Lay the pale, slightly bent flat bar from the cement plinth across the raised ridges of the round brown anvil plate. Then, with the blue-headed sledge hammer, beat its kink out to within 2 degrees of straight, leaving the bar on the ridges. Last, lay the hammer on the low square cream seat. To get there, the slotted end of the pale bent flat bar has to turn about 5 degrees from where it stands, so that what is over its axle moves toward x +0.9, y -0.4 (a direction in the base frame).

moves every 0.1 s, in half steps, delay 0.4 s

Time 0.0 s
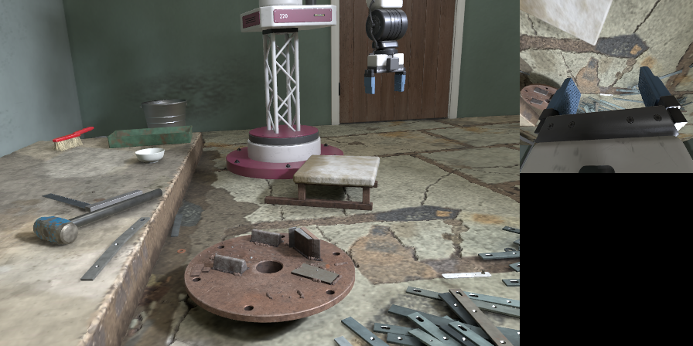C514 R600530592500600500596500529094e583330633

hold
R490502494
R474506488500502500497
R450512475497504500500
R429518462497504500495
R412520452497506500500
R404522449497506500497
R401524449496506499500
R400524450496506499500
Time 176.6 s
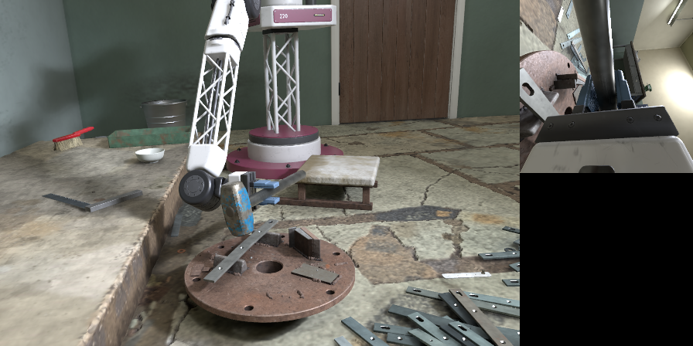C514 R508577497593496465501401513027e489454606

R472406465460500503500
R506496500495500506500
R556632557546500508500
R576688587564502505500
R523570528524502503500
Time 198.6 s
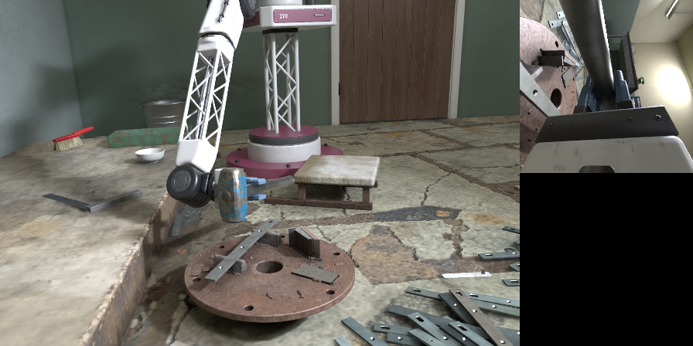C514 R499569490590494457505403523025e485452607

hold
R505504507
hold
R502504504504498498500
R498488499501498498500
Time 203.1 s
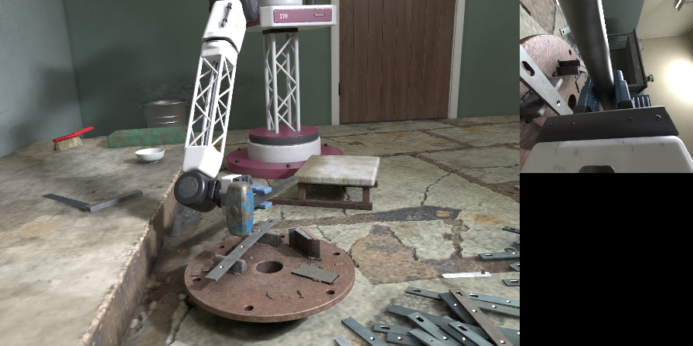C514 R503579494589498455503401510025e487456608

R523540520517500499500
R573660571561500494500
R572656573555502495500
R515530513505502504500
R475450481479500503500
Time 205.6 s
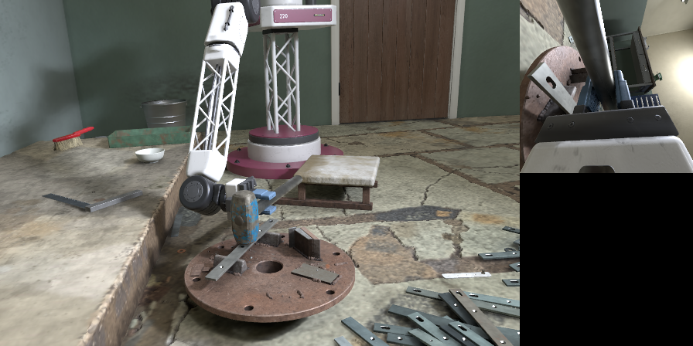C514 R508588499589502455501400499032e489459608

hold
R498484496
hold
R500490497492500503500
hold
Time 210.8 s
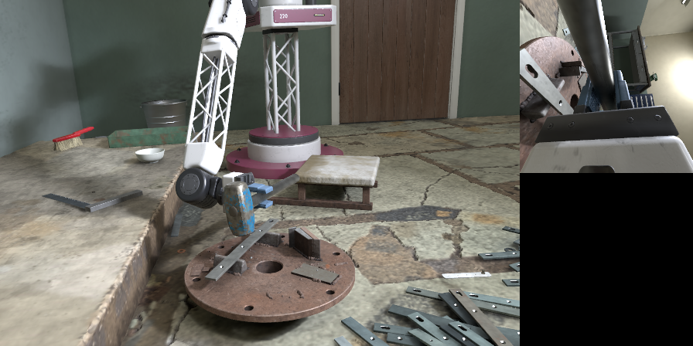C514 R504579495589501454505400507025e487452606

R538582536524504500500
R485474490493500499500
R460426473483498498500
R467430474483498498500
R482458487489498498500
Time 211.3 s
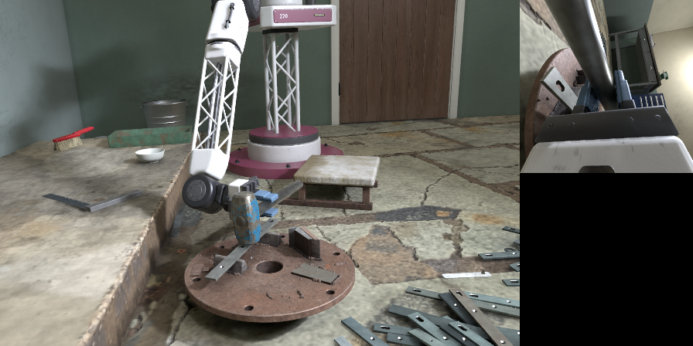C514 R509589500588506454506400498032e490457607

R492476493
R500490500496500502500
hold
hold
R498492499492500503500
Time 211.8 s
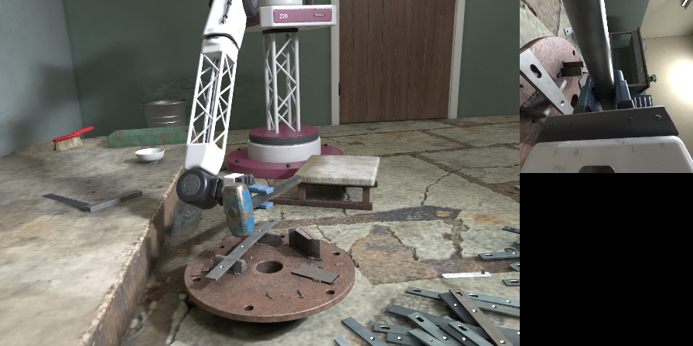C514 R504579496589501454506401509025e487452607

R497486497489500504500
R480442483473496503500
R468404470459492501500
R497478495489496501500
R550610546542500497500
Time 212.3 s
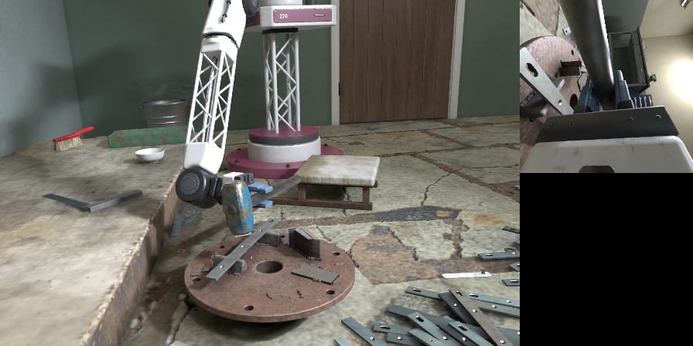C514 R504579496589501454506401509025e487452607

R584692586571504495500
R544596544530504499500
R489480491493500502500
R462428470481498497500
R467428471481498497500
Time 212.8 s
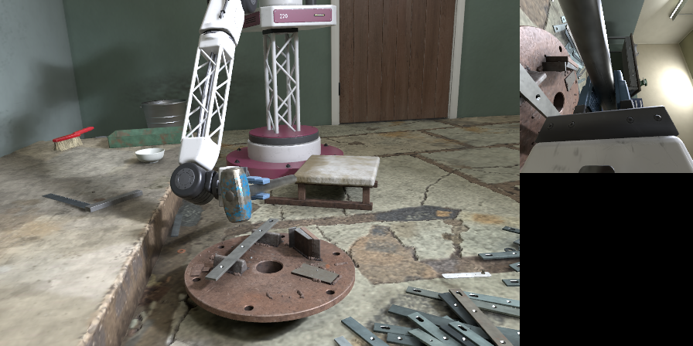C514 R505579496590500457504400509025e487453607

R482458490489498498500
R492474491492500501500
hold
R502494501
hold
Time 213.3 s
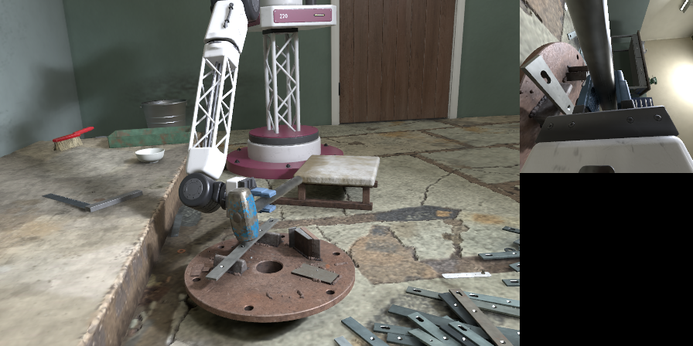C514 R505581497590500457505401510026e488455607

R489470491487500502500
R468420472469498505500
R473424474
R520534517516500500500
R575662573562502496500
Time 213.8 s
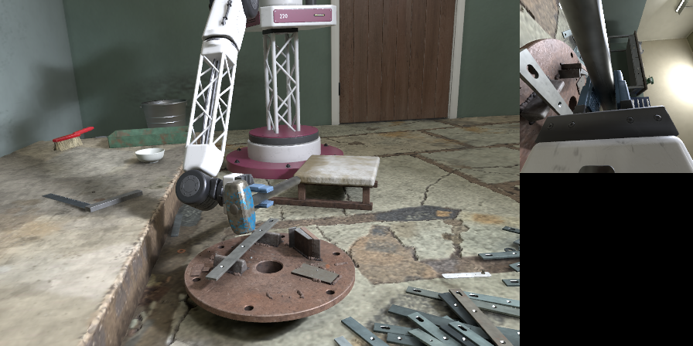C514 R504579496590499456504401511025e487454607

R570658574555504498500
R512526510502502504500
R468442472477500502500
R461428466480500499500
R476452482489500498500
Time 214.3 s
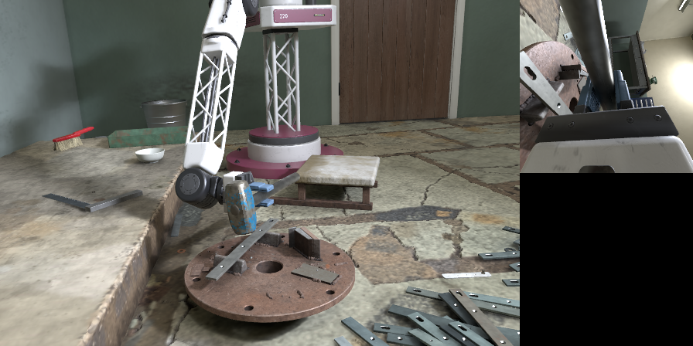C514 R507584499590503457502400499026e488455607

R490468494
hold
hold
R502494501
R498484496489500504500
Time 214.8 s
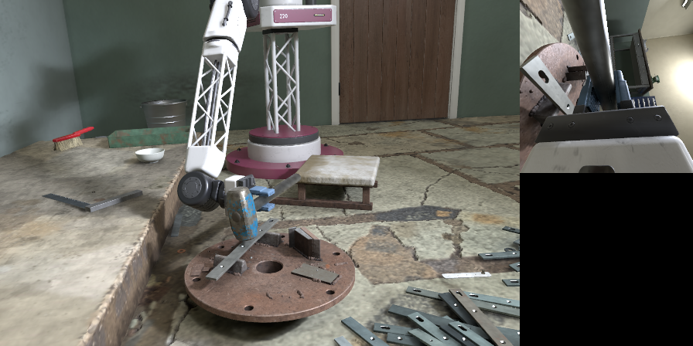C514 R505581497590501456504400505026e487454607

R479440479469498505500
R464404466454496505500
R495478490487498502500
R550608543541502499500
R584692583571504495500
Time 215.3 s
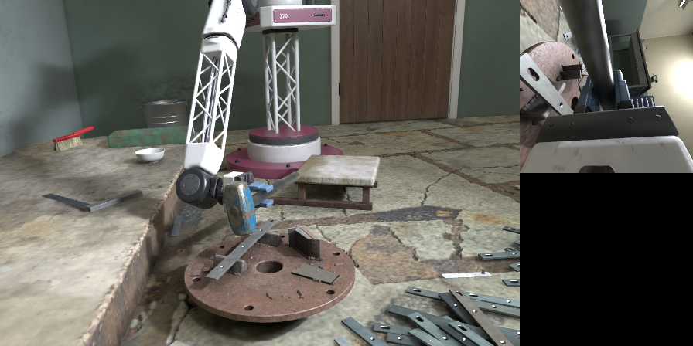C514 R504578496590500456504400508025e487452606

R543598542530504499500
R491480492492500501500
R464426471481498497500
R465432473483498498500
R481456489490498496500
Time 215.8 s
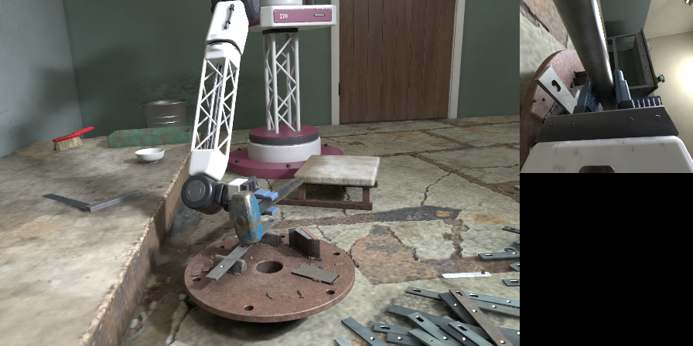C514 R509588500590504456504400499032e490458608

hold
R500484497496500502500
hold
R500492497493500502500
R500492497492500503500
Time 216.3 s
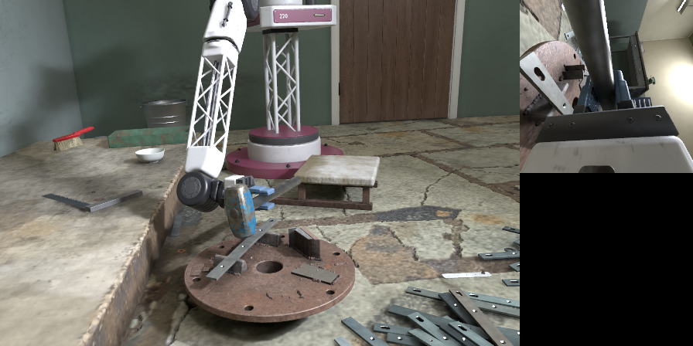C514 R504580497590499457504401510025e487454607

R500494500492500503500
R500492500492500503500
hold
hold
R479436479475500505500
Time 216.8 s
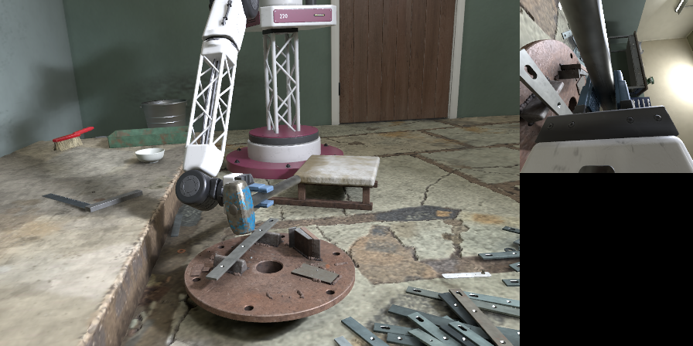C514 R504579496590499457504401510025e487454607

R465404470464498505500
R500488497497500503500
R561632558552500498500
R582688585568504495500
R529566528519504503500
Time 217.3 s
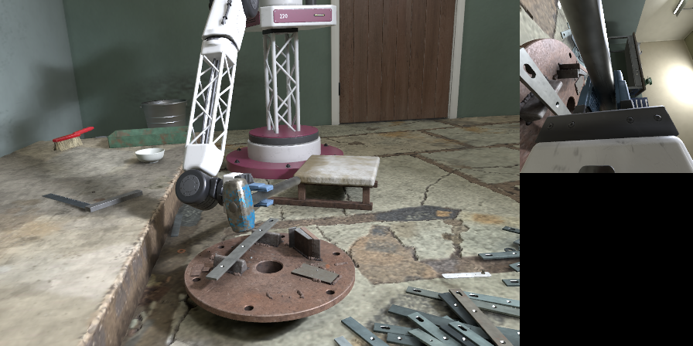C514 R503576496590497457504401516025e487452607

R479460482490500499500
R462422470481498497500
R472436478484498497500
R485462490
R494480492494500500500
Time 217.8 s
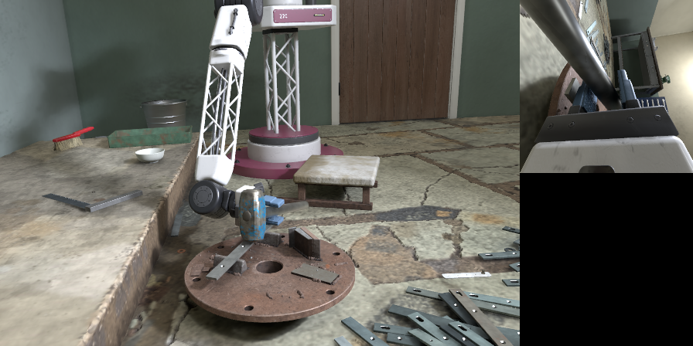C514 R510591502590506456507400500034e490458608

hold
hold
R497482495489500504500
R476434476470498503500
R464406466462498504500
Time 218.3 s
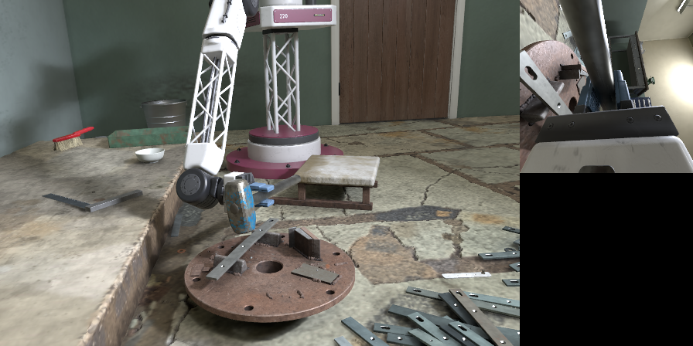C514 R505579497590500457504401509025e487452607

R501494498499500502500
R559630554549500498500
R582686585566502497500
R529568531519502503500
R478458483490500499500
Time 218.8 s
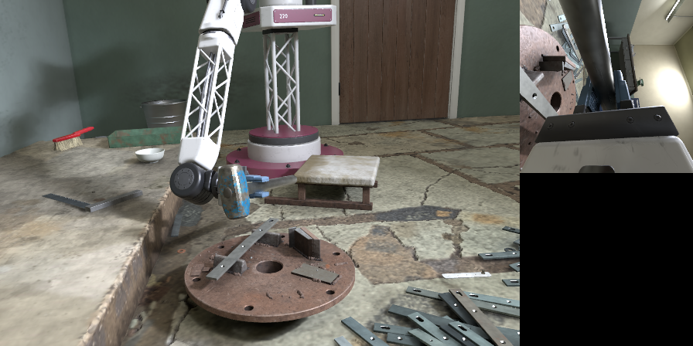C514 R501569493590495458505403524025e485448606

R461420469481498497500
R471436475484498497500
R488464490
R495480493494500500500
hold
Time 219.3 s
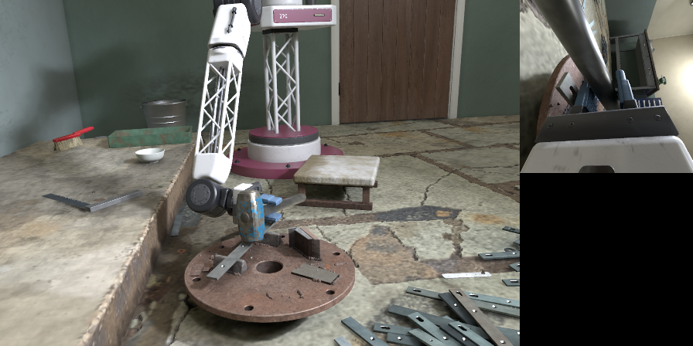C514 R508587500590504457506400505026e489457607

hold
R495482496489500504500
R476436479470500503500
R464408469460500503500
R503494500497502503500
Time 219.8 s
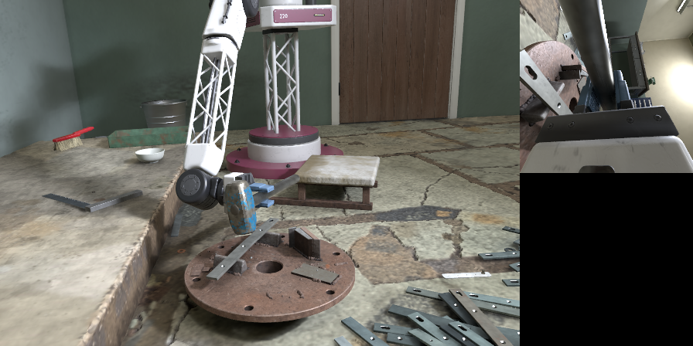C514 R505579496590500457504400509025e487453607

R559624551548502499500
R584688583568502495500
R534576535523502501500
R497488492504498501500
R506508508503498500500
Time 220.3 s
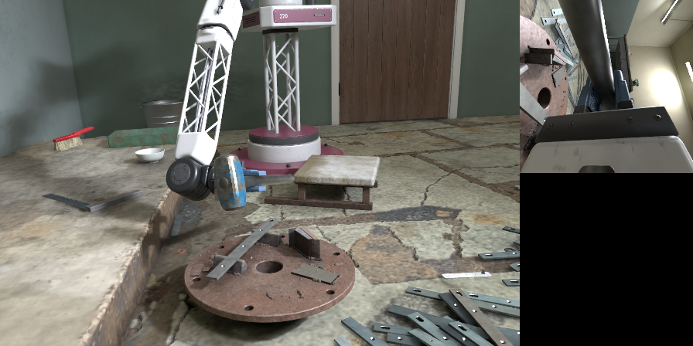C514 R501569493590496457506403522025e486448606

hold
R499496502
hold
R496490499497502500500
R485466490487502502500
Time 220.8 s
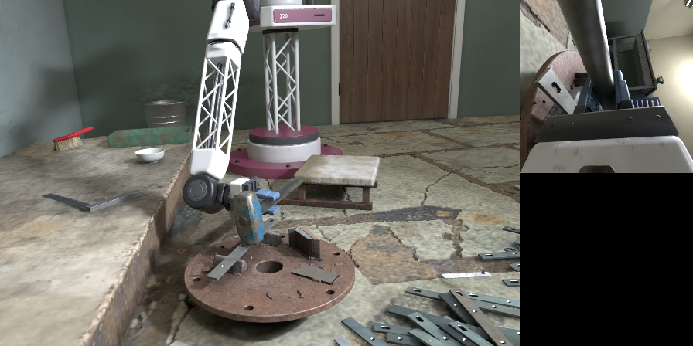C514 R508585499590503457504400503025e489455607

R479448482480500504500
R485454481480500504500
hold
hold
R500490497
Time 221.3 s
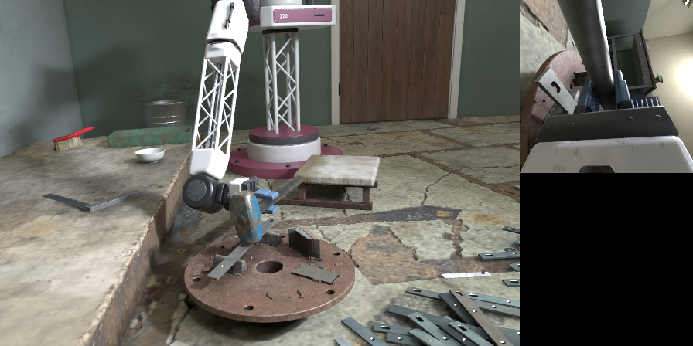C514 R507583499590501456503400504025e488454607

R498486496
R483452483478498504500
R463404460458498506500
R486460480483500504500
R541588533536502502500
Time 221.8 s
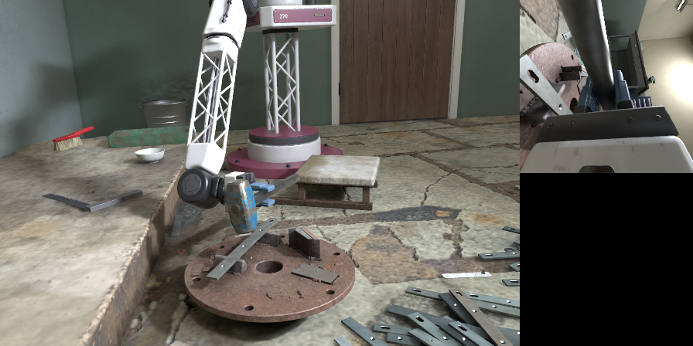C514 R505578497590499456504401509025e487452606

R584694586571502498500
R550616552
R493490496493500502500
R464428471479498497500
R465424470479498497500
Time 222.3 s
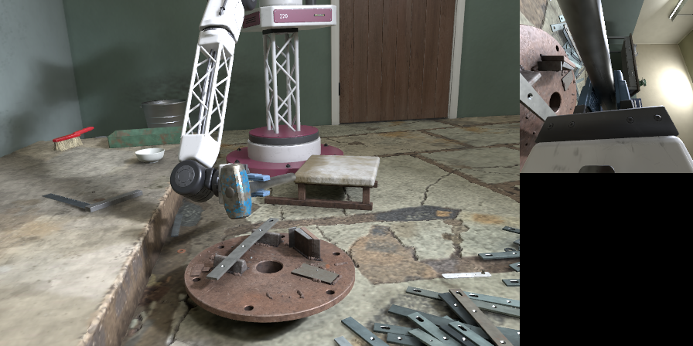C514 R505577496590501457505401510025e487451606

R482454487487500499500
R492474491492500501500
R500490497
R500494500
hold
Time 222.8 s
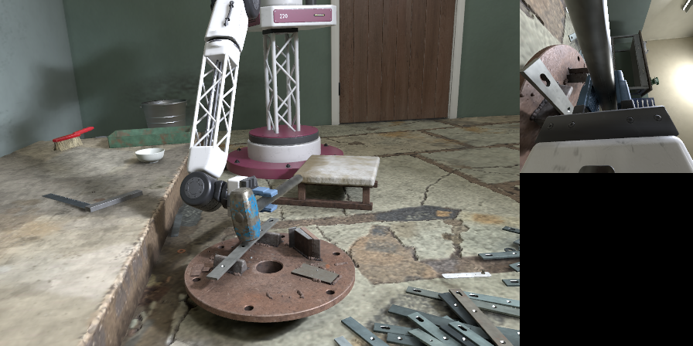C514 R506581497590501457506400508026e488453607

R492476493486500504500
R472428478468500504500
R467420477466500502500
R511520512507500501500
R567650563557502499500
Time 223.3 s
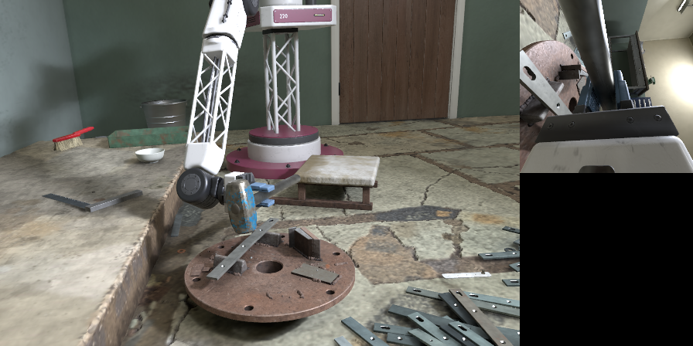C514 R505578496590500457505401509025e487452606

R578674575562504498500
R521548518510502504500
R476452482490498496500
R462422470483498496500
R473436479487498497500
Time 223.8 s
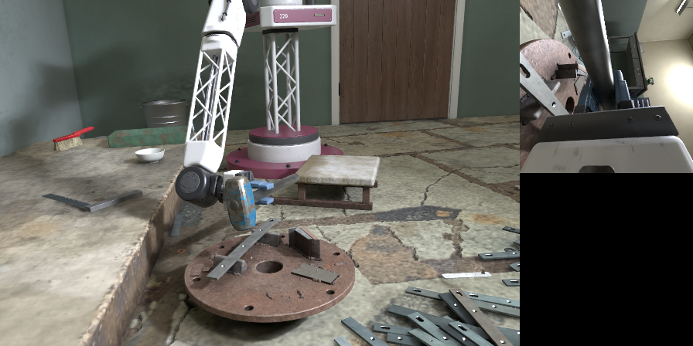C514 R507583499590503457504400502025e488454607

R487462491491498498500
hold
hold
hold
R475436471476500503500
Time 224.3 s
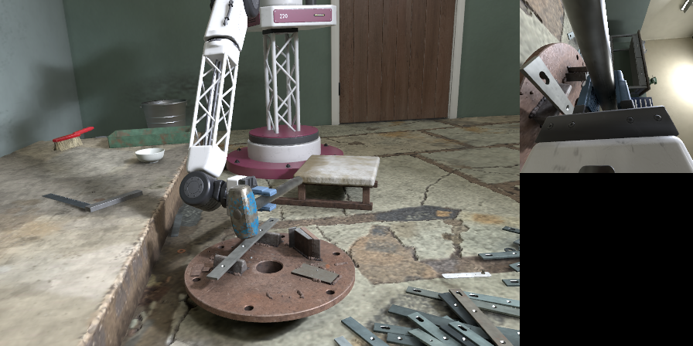C514 R506581498590501456506401510025e488453607

R460404457462498504500
R496486489497500503500
R561630555551502499500
R584686586566504497500
R532566530517502502500
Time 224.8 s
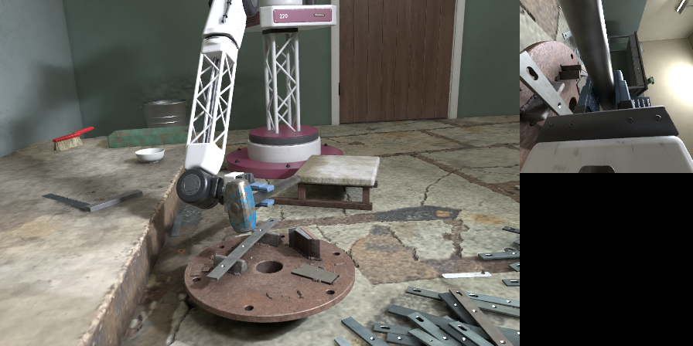C514 R505579497590499456504401510025e487451606

R497488492506498500500
hold
R502500504
hold
hold
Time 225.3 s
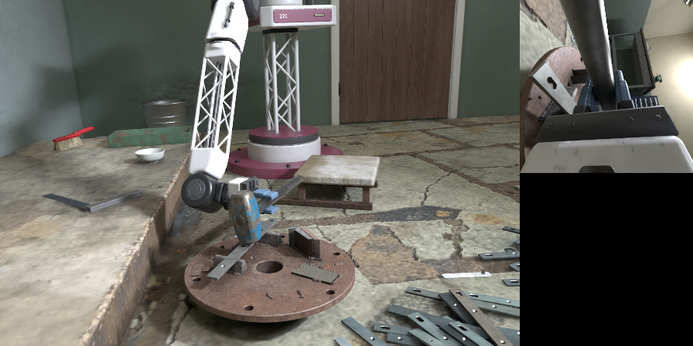C514 R507583498590503456504400502025e488454607

R491472492489502501500
R481452486479502503500
R483452483478500504500
R494476492
hold
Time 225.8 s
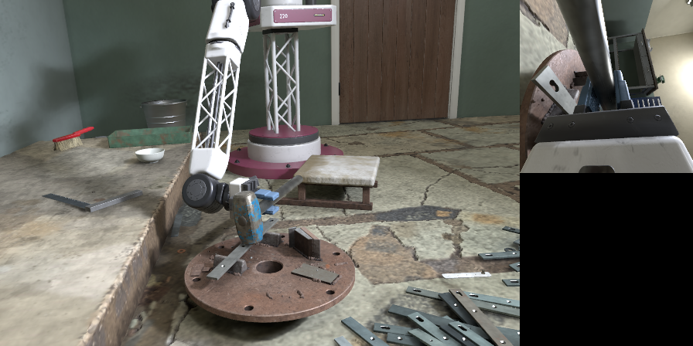C514 R508584499590503457504400502025e489455607

hold
hold
R481476497489500504500
R460462497483500504500
R434442493476500503500
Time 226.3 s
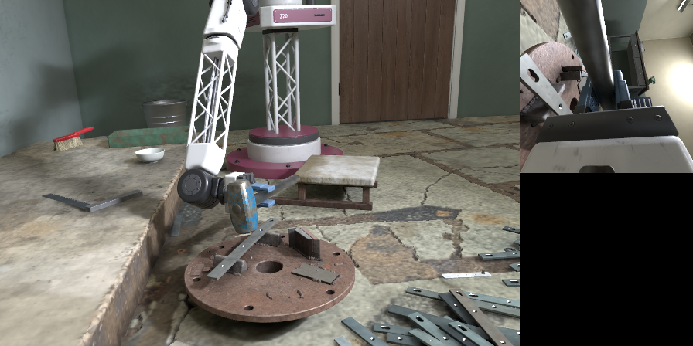C514 R505579497590500456504401509025e487452606

R425434495473498503500
R430438495476500503500
R450454496482500503500
R474474499489500501500
R491486498
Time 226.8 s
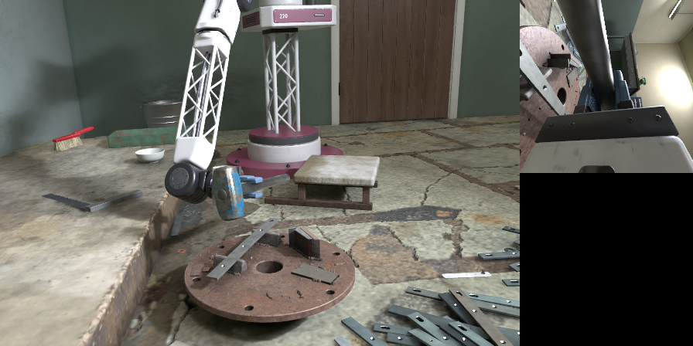C514 R496571497590496457506402520025e483449607

hold
hold
R509494514496498505500
R519494533496496507500
R534496556499494510500
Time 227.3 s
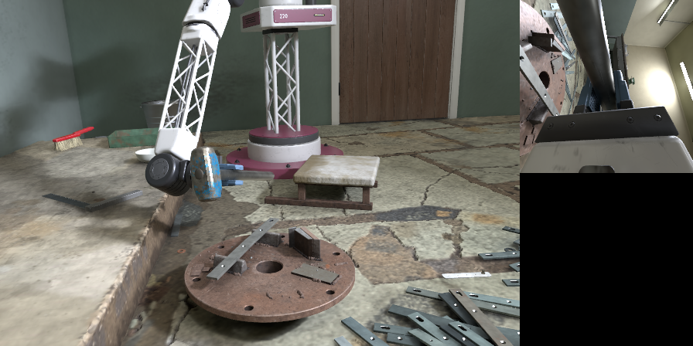C514 R487564496590493457506404528025e477445608

R545496571501490514500
R553498586502488515500
R555498593502488515500
R556500597504490514500
R558500598504488514500
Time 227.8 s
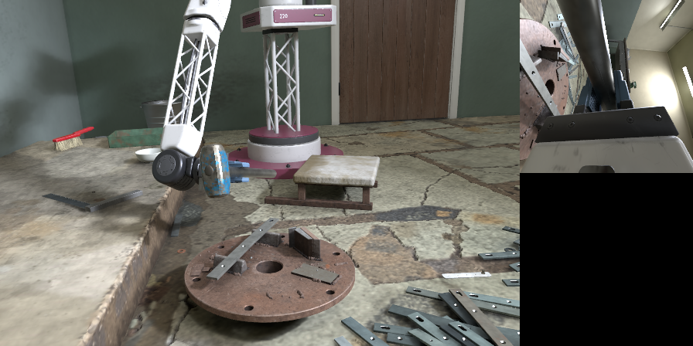C514 R492565504592498460509404527025e477439607

R558498598502488515500
R556498597502488515500
R558498598502490515500
R558500598504490514500
R557498600504488514500
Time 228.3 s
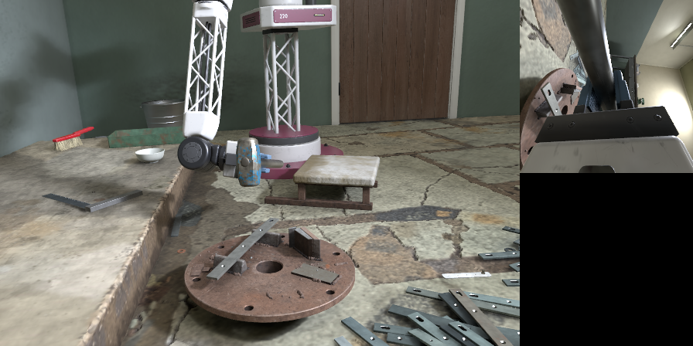C514 R507566529595512470519404522025e481421607

R557498600504488514500
R557498600502488515500
R557500600502490515500
R554500600502490515500
R555500601504488514500
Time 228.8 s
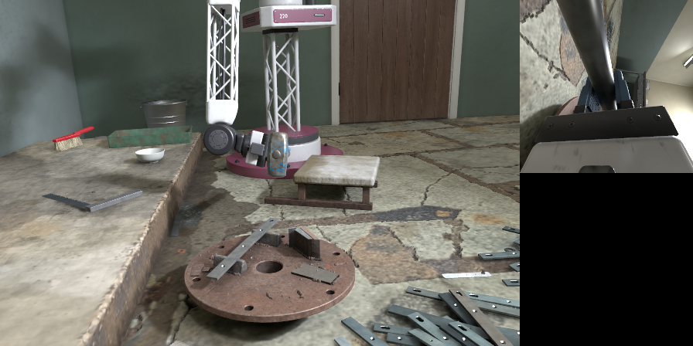C514 R522568554595526481529406517025e487407608

R555498601502488513500
R555498601502488513500
R555498601501490514500
R555498601502488515500
R555498601504488514500
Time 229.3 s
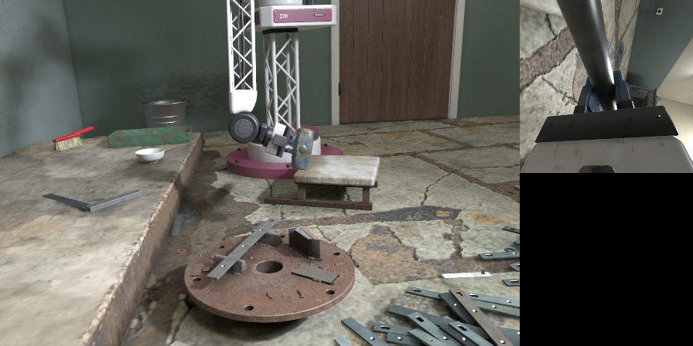C514 R537569580592539493540409514025e496397609

R554498600502488513500
R554498600502490513500
R552496598502490513500
R548496592502490513500
R542494579499490510500
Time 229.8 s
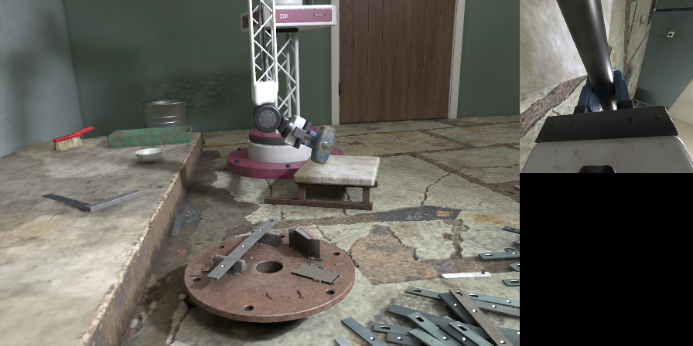C514 R552571605586551506550414513025e509390610

R531494562499492507500
R520492538497494503500
R508492518
hold
hold
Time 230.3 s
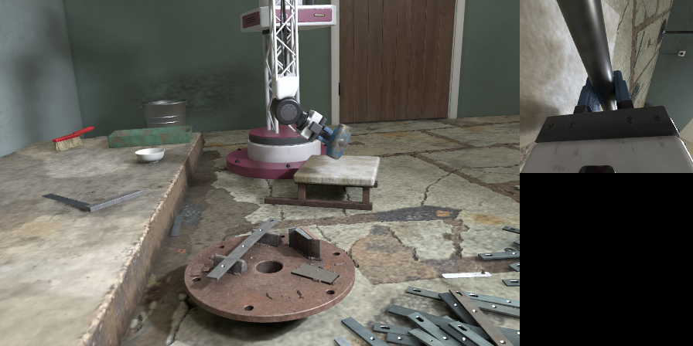C514 R565572629579560516558420513025e524386613

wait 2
R497492500
R497492500494500498500
R496492499
hold
R497492497494500498500
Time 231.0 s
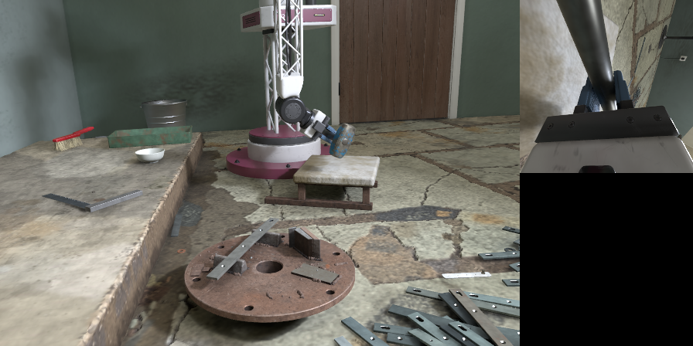C514 R567572632578560518559420513025e528386613

hold
hold
R498496499493500502500
R498502499491502508500
R501508498488502514500e523496498
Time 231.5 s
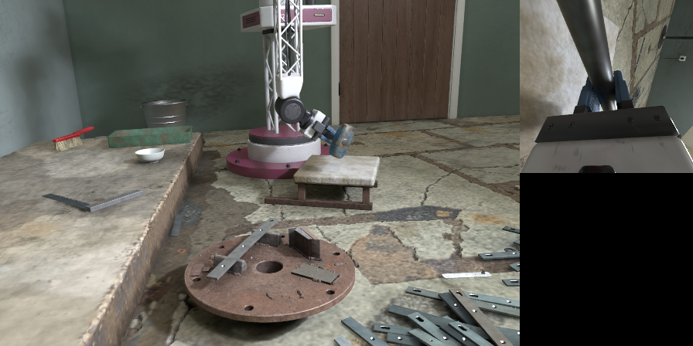C514 R567573633578560518559420513025e528387613

R503514500486500519500e534494500
R504520498485498527500e545494512
R504524498484500531500e553494525
R504524498482500532500e559496530
R506524500482500532500e559498536
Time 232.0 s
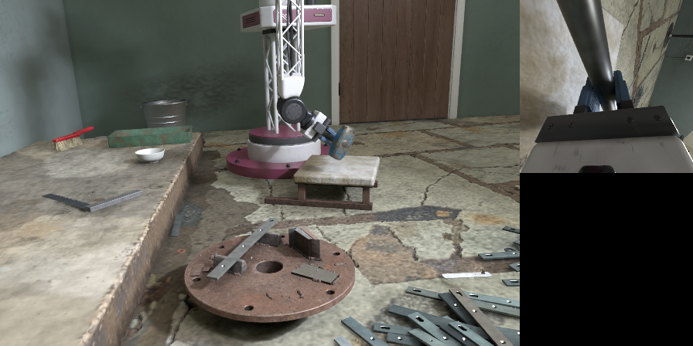C514 R567575633575565516563424514025e530387613

R504520498482498532500e561498543
R504518498482498532500e560500552
R503516500484500534500e558500561
R503514500484500534500e555502571
R503510500485500529500e545504579
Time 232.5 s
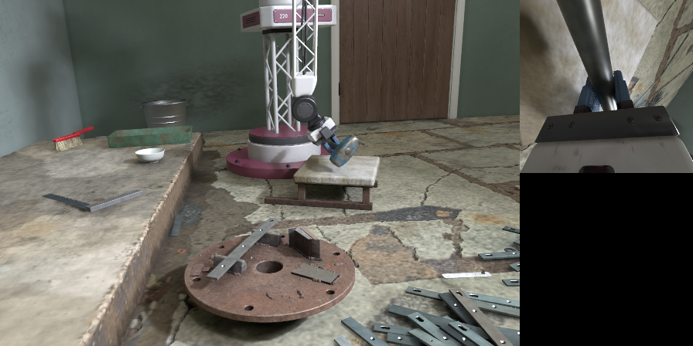C514 R569585633554584508582446519025e543387617

R503506497486498525500e533506581
R501504498490498518500e520510565
R500504500494498513500e512512550
R500502503498500509500e510514535
R500504500496502507500e506516529
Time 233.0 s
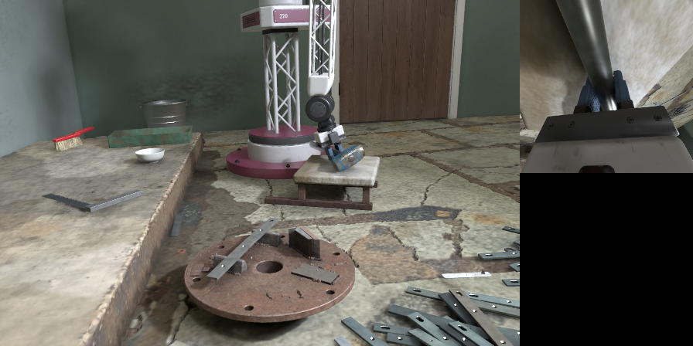C514 R570592633526596498594475522025e558388630

R498508499495502506500e504520532
R507496492491498492500
hold
hold
R500490497496500499500
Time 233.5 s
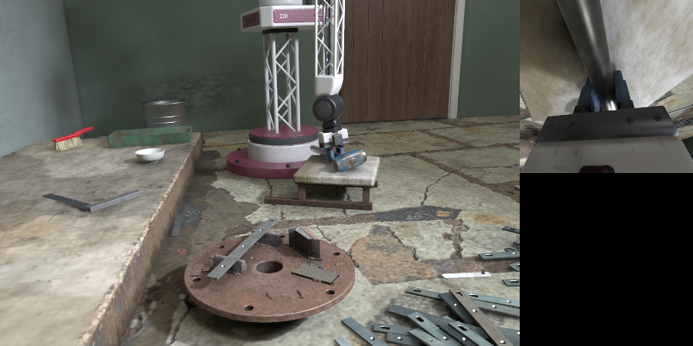C514 R569594634510599497597491522025e563388641

hold
R500488497
R501492496
R500494497
R501488498
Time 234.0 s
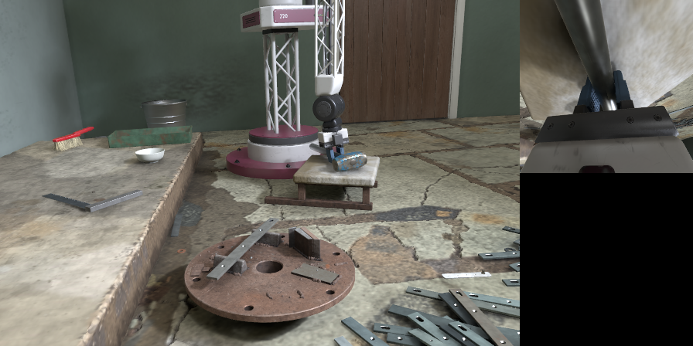C514 R570595633512599495597489524025e562389643

hold
R498488499496500499500
hold
hold
R501488498
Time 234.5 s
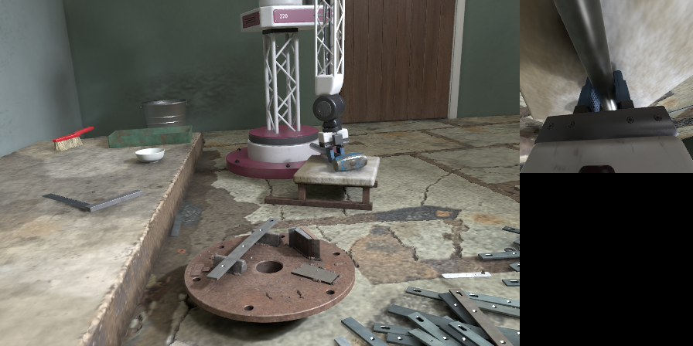C514 R570595633512599494597490523025e562389644

hold
hold
hold
hold
R498488499497500497506
